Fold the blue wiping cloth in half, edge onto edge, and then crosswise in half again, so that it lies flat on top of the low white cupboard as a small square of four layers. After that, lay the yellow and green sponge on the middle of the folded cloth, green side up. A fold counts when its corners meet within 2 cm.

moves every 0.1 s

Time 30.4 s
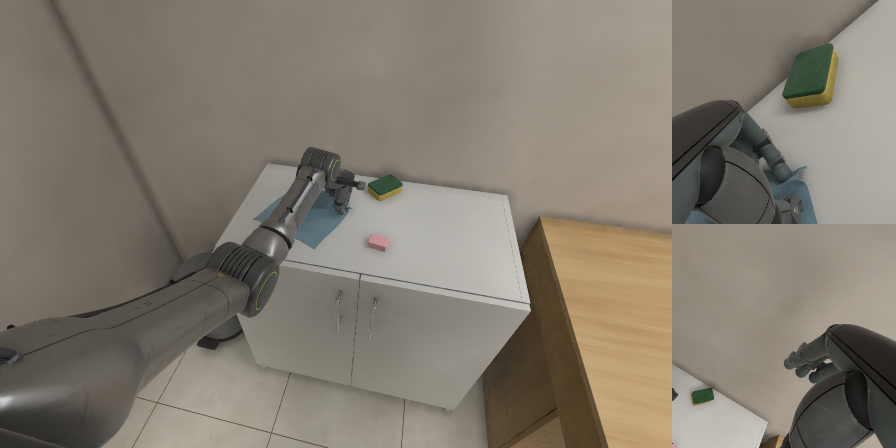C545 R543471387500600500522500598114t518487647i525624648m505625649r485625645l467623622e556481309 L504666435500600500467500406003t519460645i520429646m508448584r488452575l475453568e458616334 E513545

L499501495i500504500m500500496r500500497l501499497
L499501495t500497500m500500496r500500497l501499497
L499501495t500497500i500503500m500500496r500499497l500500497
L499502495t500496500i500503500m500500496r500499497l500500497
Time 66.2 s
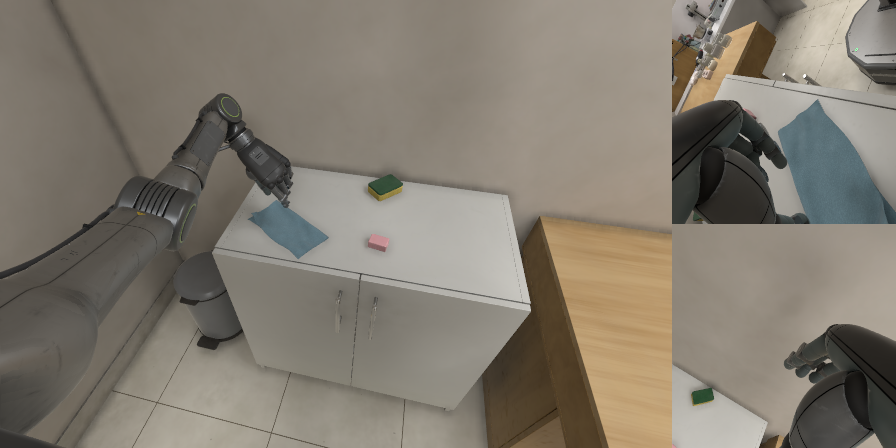C545 R544471387500600500522500598114t518487647i525624648m505625649r485625645l467623622e556481309 L458647424514596524425494565033t517480648i518408649m507448588r489452578l475454571e426593349 E513545

hold
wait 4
L500498498
hold
hold
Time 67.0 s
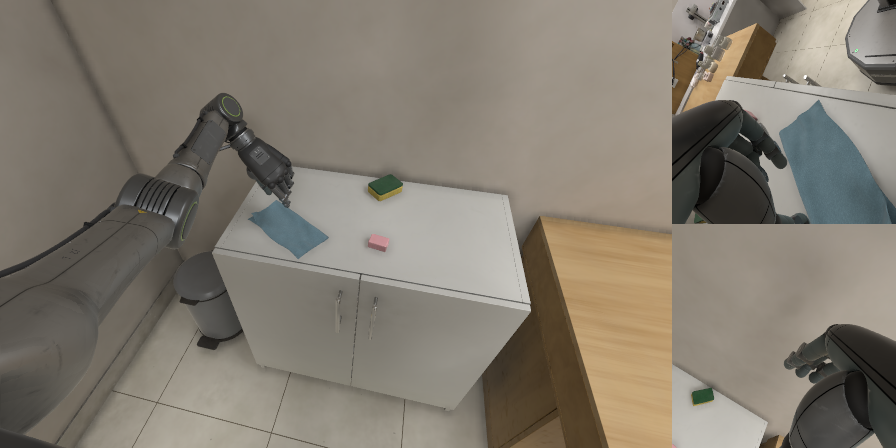C545 R544471387500600500522500598114t518487647i525624648m505625649r485625645l467623622e556481309 L459647424515596524425495566033t517480648i518408649m507448588r489452578l475454571e426593350 E513545

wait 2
L503503494500501499500
L505508490
L509518484500502497500
L512524480500503496500
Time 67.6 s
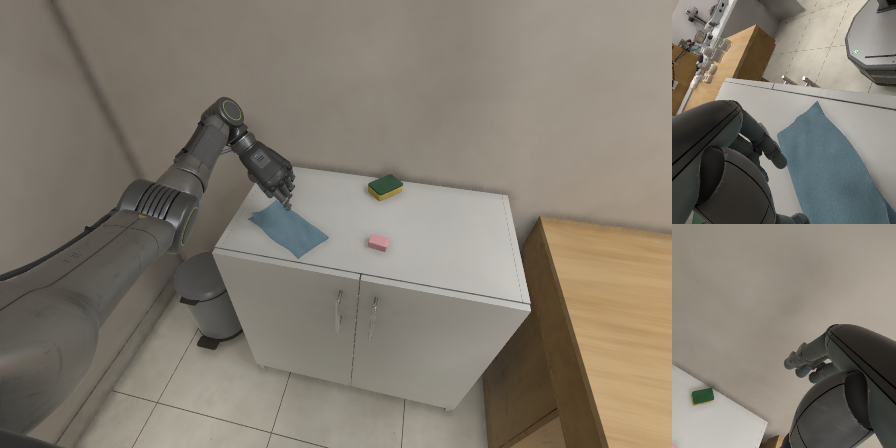C545 R544471387500600500522500598114t518487647i525624648m505625649r485625645l467623622e556481309 L460650422516596524426496567033t517480648i518408649m507448588r489452578l475454571e426596348 E513545

L512529479499503496500
L511530482499503497500
L508527486500502498500
L505523491
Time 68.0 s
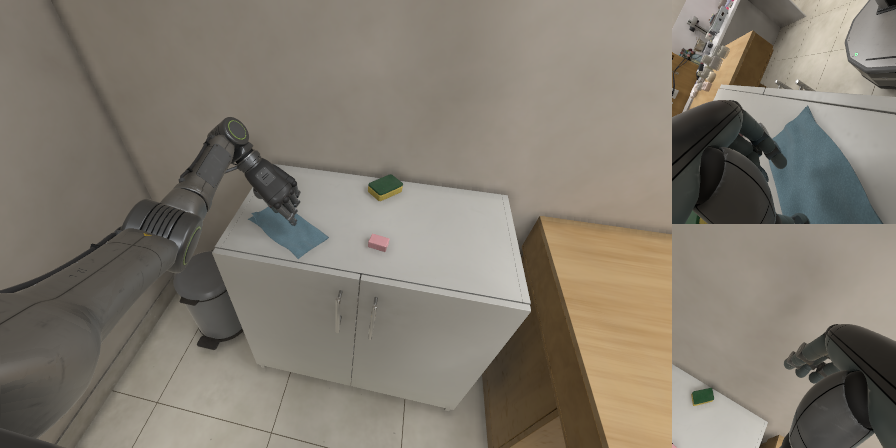C545 R544471387500600500522500598114t518487647i525624648m505625649r485625645l467623622e556481309 L463659417520595523428499569033t517480648i518408649m507448588r489452578l475454571e427603345 E513545

L503516494
L502510496
L501505497
hold
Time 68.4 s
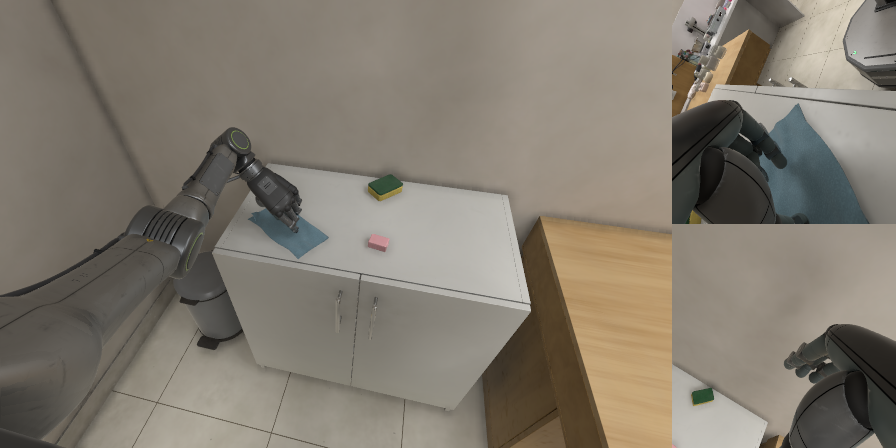C545 R544471387500600500522500598114t518487647i525624648m505625649r485625645l467623622e556481309 L464664416521595523428499569033t517480648i518408649m507448588r489452578l475454571e427605344 E513545

hold
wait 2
L501499498
L501500498
L502501498
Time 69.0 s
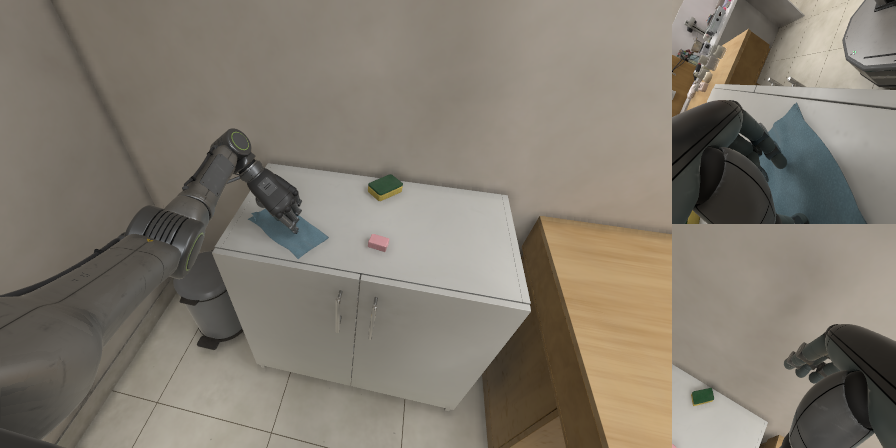C545 R544471387500600500522500598114t518487647i525624648m505625649r485625645l467623622e556481309 L464665416521595523428499569033t517480648i518408649m507448588r489452578l475454571e427605344 E513545

L502502498
L502502499
L501502499
L501502499
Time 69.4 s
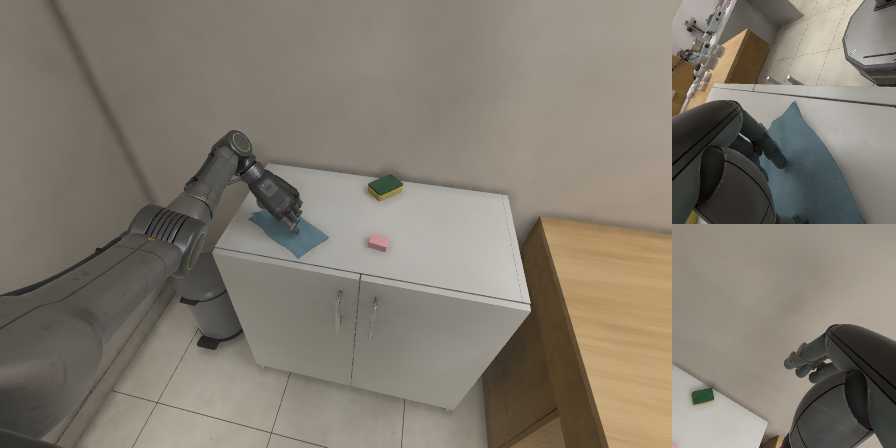C545 R544471387500600500522500598114t518487647i525624648m505625649r485625645l467623622e556481309 L464666416521595523428499569033t517480648i518408649m507448588r489452578l475454571e428604344 E513545

L501502499t501495500i501504500m500500499r500500499l500500499
Lt501491499i501509499m500500497r500500497l500499497
L501502498t501486498i501514498m500500496r500500496l501500497
Lt501488498i501514498m500500496r500500496l501499497
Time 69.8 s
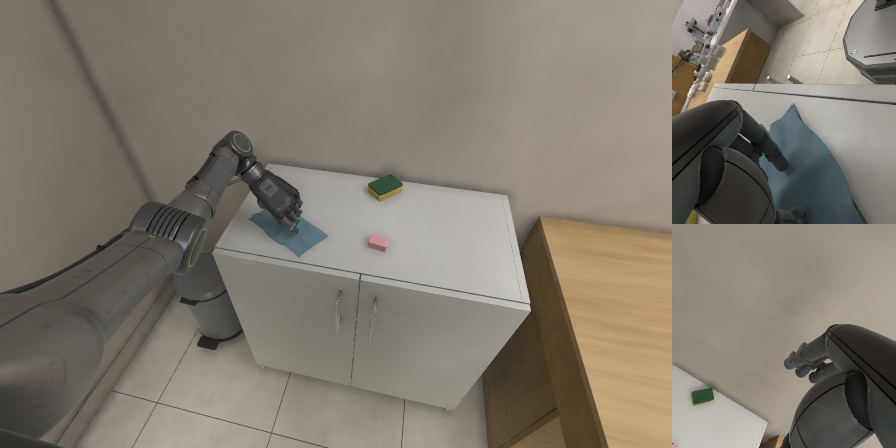C545 R544471387500600500522500598114t518487647i525624648m505625649r485625645l467623622e556481309 L464666417521595523428499569025t518473647i518413649m507448586r489452576l475453569e429603345 E513545

Lt500494499i501507499m500500496r500500497l501499497
Lt500500501m500500496r500500497l500500497
Li500500501m500500496r500500497l500500497
L500502498t500503501i500499501r499499497l500499498
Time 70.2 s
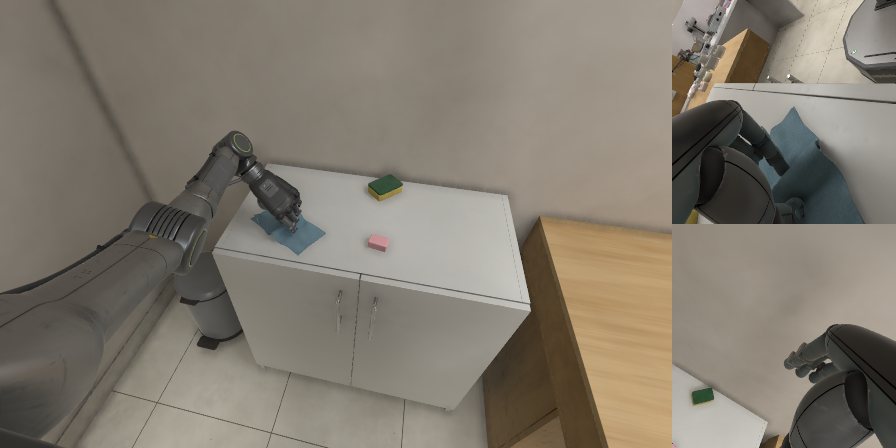C545 R544471387500600500522500598114t518487647i525624648m505625649r485625645l467623622e556481309 L465666417521595523428499569013t519465646i519421648m507448580r489452572l475453564e429603345 E513545

Lm500499499r499498499
Lt500502501m500499501r499499501l500500501
Lt499504501i499496501m500500503r500500504l501501503
L500502497t499507501i499494501r500500505l501503504
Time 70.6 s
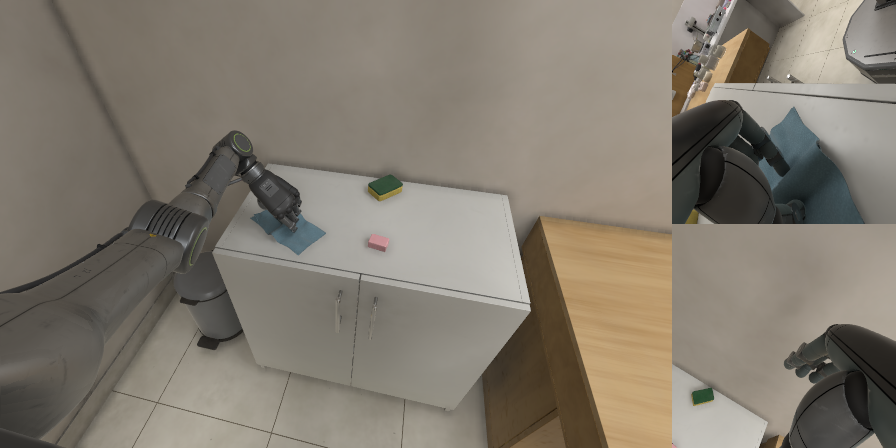C545 R544471387500600500522500598114t518487647i525624648m505625649r485625645l467623622e556481309 L464666417521595523428499569015t518467647i519420648m508448580r488452572l475452565e429603345 E513545

Li499493501m500502506r500500505l501503504
Lt500506500i499493501m500502505l500501503
Lt501505500i500493501m500501504r500500503
Li500493501m500499502l500499501
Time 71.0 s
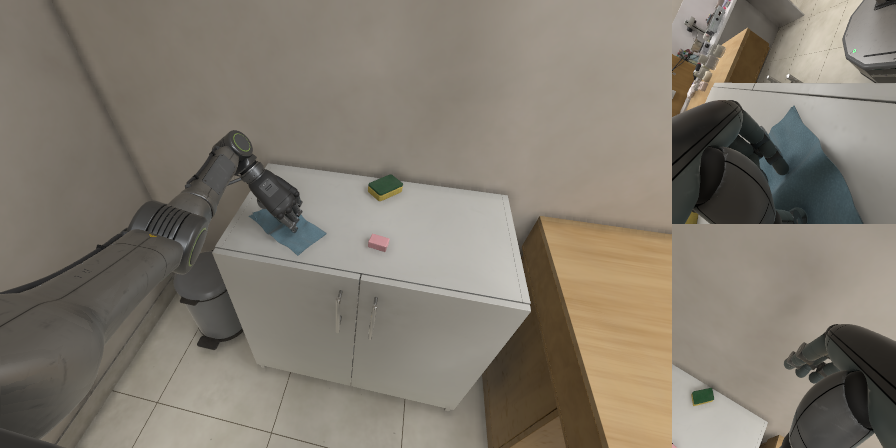C545 R544471387500600500522500598114t518487647i525624648m505625649r485625645l467623622e556481309 L464666417521595523428499569023t517475648i518417648m508450586r488452577l475454569e429603345 E513545

Lt501502501i500492502m500499502l500499501
Lt500500501i500496501m500498502
Lt500493500i500503500m500499501r500500499
L501502497t501487498i501510498m500500497r500500496l501499497
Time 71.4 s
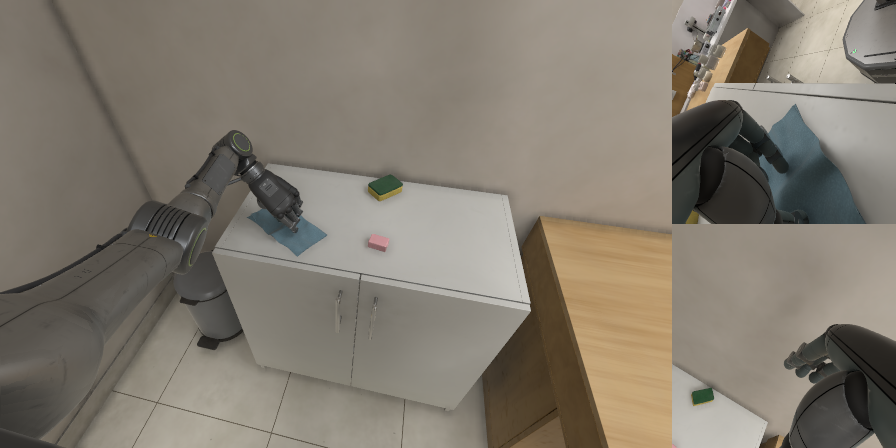C545 R544471387500600500522500598114t518487647i525624648m505625649r485625645l467623622e556481309 L464666417521595523428499569026t517476648i518415649m508448588r488452578l474454570e429603345 E513545

Lt502484497i502514497
Lt502488497m500500496r500500496l501499497
Lt501492498i501508499m500500496r500500497l501499497
L501501497t501495499m500500496r500500497
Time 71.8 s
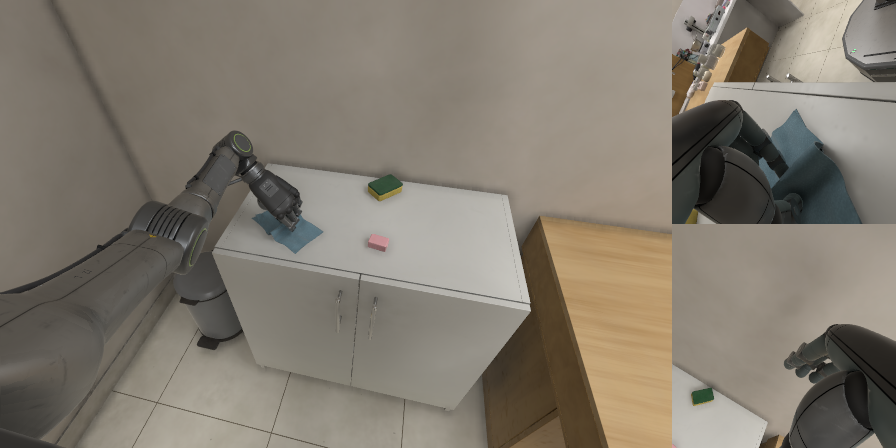C545 R544471387500600500522500598114t518487647i525624648m505625649r485625645l467623622e556481309 L464666417521595523428499569003t519460645i520429646m508449583r488452573l475452566e429603345 E513545

Lt500496500i500504500m500500496r500499497l500500497
L500502497t500496500i500504499m500500496r500499497l500500497
Li500504500m500500496r500499497
Lt500501501i500501501m500499497r500499497l500499498
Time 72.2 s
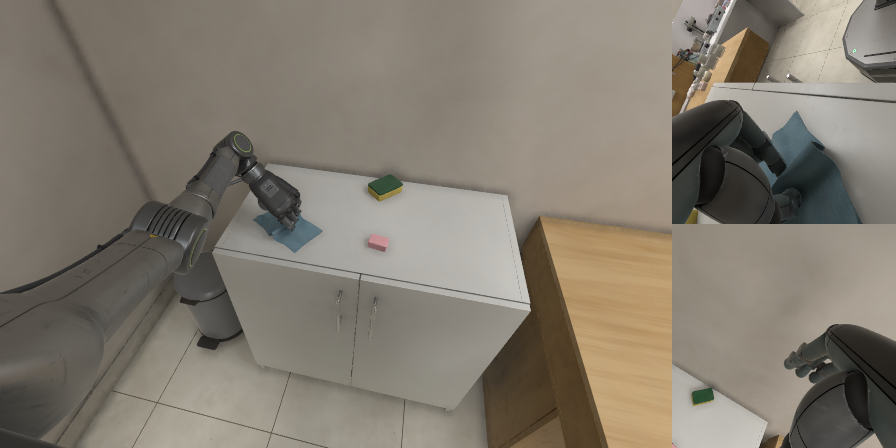C545 R543471387500600500522500598114t518487647i525624648m505625649r485625645l467623622e556481309 L465666417521595523428499569000t519455645i519433646m508449577r488451570l475452563e429603345 E513545

Lt500503501i500498501
Lt500502501m500498500r499499499
Lt499502501i499497501m500499501r499499500l500500501
Lt500499500i500501500m500500502r500500501
Lt501494499i501506499
Lm500500499r500500499l501500500
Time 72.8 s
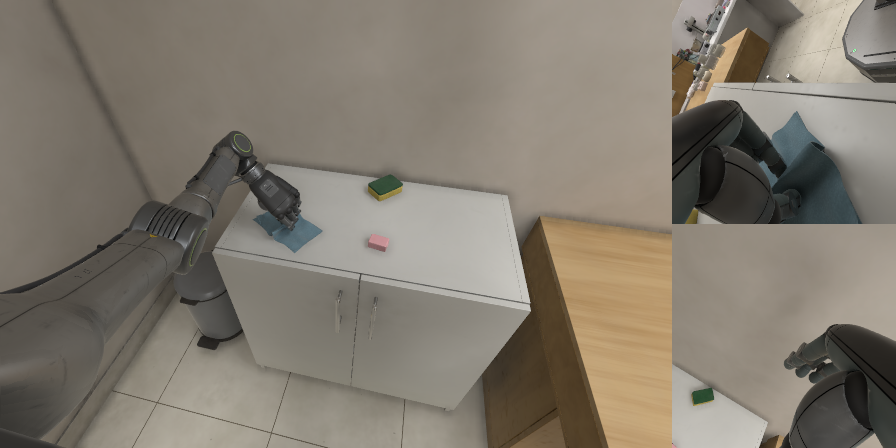C545 R543471387500600500522500598114t518487647i525624648m505625649r485625645l467623622e556481309 L465666417521595523428499569000t518455646i519433647m508448577r488450569l474451562e429603345 E513545

Lt501494499i501506499m500499498l500499499
Li501506499r499499498
Lt500494498i501506498
L500503498t500493498i501507498r500499499
Ll501500499
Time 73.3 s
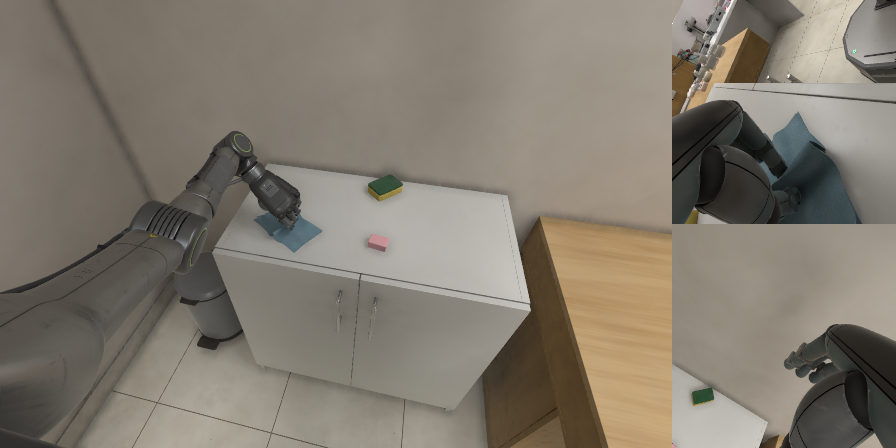C545 R543471387500600500522500598114t518487647i525624648m505625649r485625645l467623622e556481309 L465666417521595523428499569000t519453646i520435647m508447575r488449567l474450561e429603345 E513545

L500502498
Lm500500499
Li501508498
hold
L500502497
Lt500491497
Lt501491497
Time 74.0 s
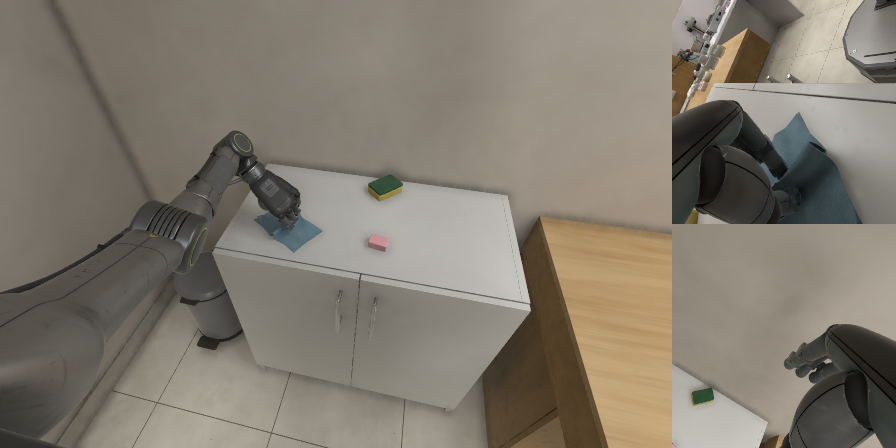C545 R544471387500600500522500598114t518487647i525624648m505625649r485625645l467623622e556481309 L465666417521595523428499569000t518454646i520436648m508447574r488449567l474450560e429603345 E513545

hold
Li501508497
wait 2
L499499497
L499494497
L499486497501500501500
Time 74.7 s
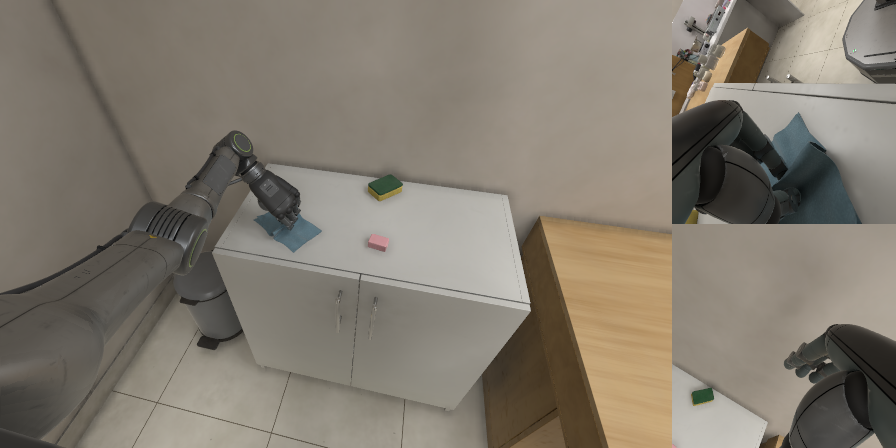C545 R544471387500600500522500598114t518487647i525624648m505625649r485625645l467623622e556481309 L464666417521595523428499569000t519454646i520436647m508447574r488449567l474450560e429603345 E513545

L499478496502500502500t500493498i501506498
L499471497503500503500t500497500i500502500
L497468498503500504500t500499500i500501500m499500501l500500501
L495468503504500505500t500497499i500503499r500500501
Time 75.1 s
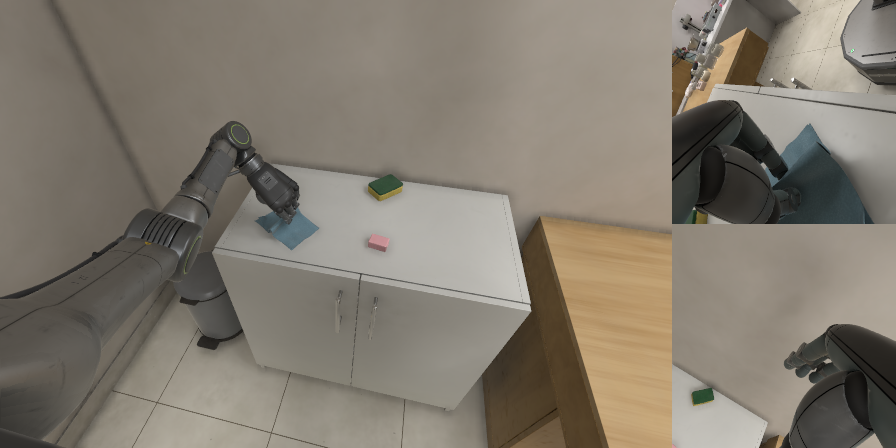C545 R544470387500600500522500598114t518487647i525624648m505625649r485625645l467623622e556481309 L464659416518595525428495569000t518454647i519435648m508447574r488449567l474450560e426606343 E513545

L492470507505500506500t500497499i500503499
L490471512506500507500m500500502r500501501l501501501
L488472515507500508500
L488473516508500508500l501501501
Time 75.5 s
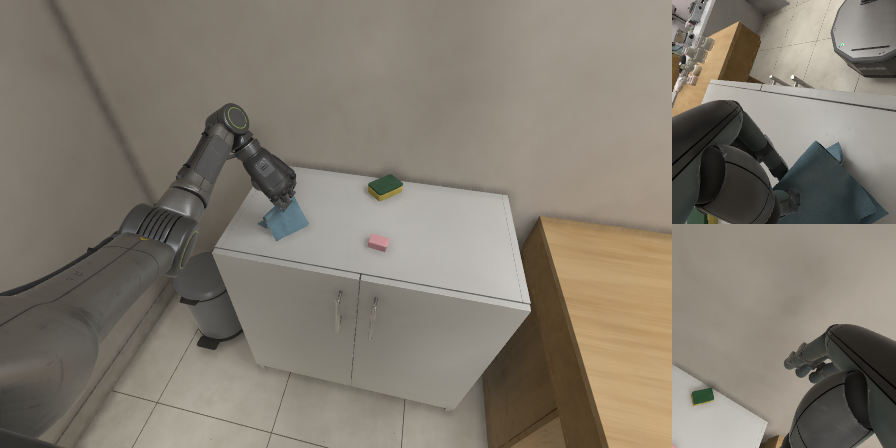C545 R544471387500600500522500598114t518487647i525624648m505625649r485625645l467623622e556481309 L461651419512595530429488569000t518454647i519435648m507447576r488449568l474451562e425603344 E513545

L489475515508500508500m500500501r500500501
L491479512506500506500
L494484508505500505500
L496490504
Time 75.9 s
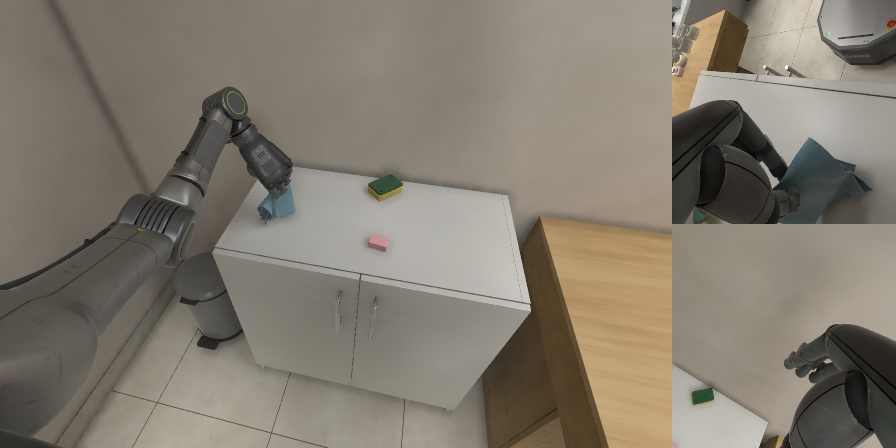C545 R544471387500600500522500598114t518487647i525624648m505625649r485625645l467623622e556481309 L457643425505593538430476567000t518454647i519435648m508447577r488450569l474451562e425600346 E513545

hold
hold
hold
hold
